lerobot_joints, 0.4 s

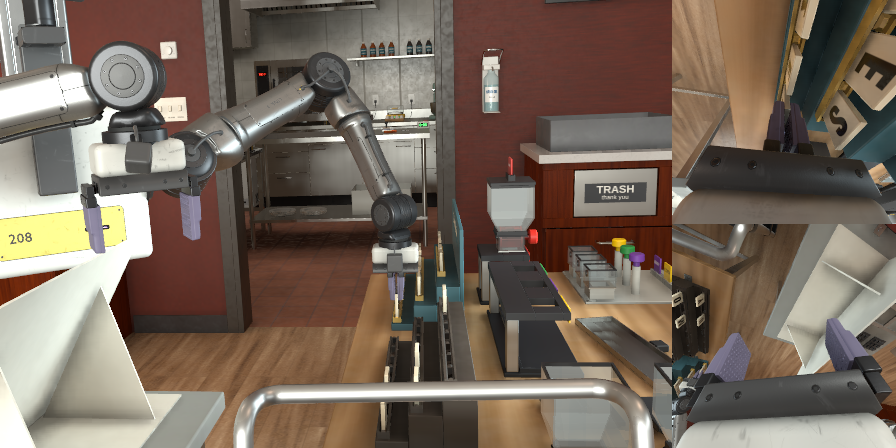R joints 103 6 -84 72 -80 101 -112, 552 45 357, 0 0 -100, 0 -100 0, 94. L joints 29 121 -87 114 102 -32 -47, 129 641 75, 0 0 -100, 57 82 0, 5. Torso joints 280. Base. Camera 1329 -110 508, -87 45 -19, 46 88 -5
{"right_j1.pos": 102.9, "right_j2.pos": 5.5, "right_j3.pos": -84.0, "right_j4.pos": 72.2, "right_j5.pos": -79.8, "right_j6.pos": 100.7, "right_j7.pos": -111.7, "right_grip.pos": 100, "left_j1.pos": 28.9, "left_j2.pos": 120.5, "left_j3.pos": -87.5, "left_j4.pos": 113.9, "left_j5.pos": 102.1, "left_j6.pos": -31.7, "left_j7.pos": -47.4, "left_grip.pos": 5, "t1.pos": 279.8, "forward.pos": 0.0, "left.pos": 0.0, "turn_left.pos": 0.0}

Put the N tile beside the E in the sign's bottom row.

{"right_j1.pos": 102.9, "right_j2.pos": 5.5, "right_j3.pos": -84.0, "right_j4.pos": 72.2, "right_j5.pos": -79.8, "right_j6.pos": 100.7, "right_j7.pos": -111.7, "right_grip.pos": 100, "left_j1.pos": 28.6, "left_j2.pos": 119.5, "left_j3.pos": -87.9, "left_j4.pos": 113.4, "left_j5.pos": 101.3, "left_j6.pos": -30.9, "left_j7.pos": -46.7, "left_grip.pos": 0, "t1.pos": 279.8, "forward.pos": 0.0, "left.pos": 0.0, "turn_left.pos": 0.0}
